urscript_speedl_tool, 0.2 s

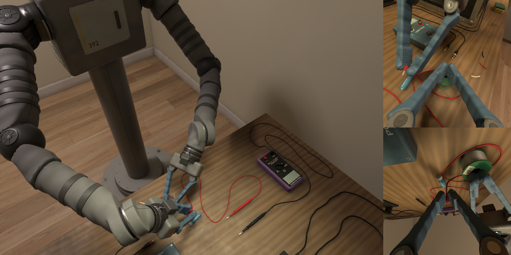R -16 736 306, 51 76 40, -61 0 79, 7. L -82 750 336, -43 52 -74, -86 0 51, 0. Camera 798, -1 75 66, 100 1 0

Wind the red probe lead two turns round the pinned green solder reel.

speedl(in_tool([0.151, 0.030, -0.121, 0.00, 0.00, 0.00]), a=5) # right
rq_move(255) # right
speedl(in_tool([0.001, 0.002, 0.002, 0.00, 0.00, 0.00]), a=5) # left
rq_move(254) # left
